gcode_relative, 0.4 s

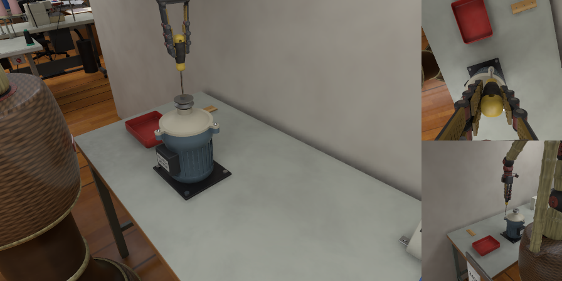R 546 1 386, 0 0 -100, 100 -3 0, 31. Base. Camera 278 -806 623, 33 76 -55, 90 -43 -5

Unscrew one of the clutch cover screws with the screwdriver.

G91 G1 X-5.4 Y2.1 Z0.7 A0.1 B-0.4 C-49.1 S0.0
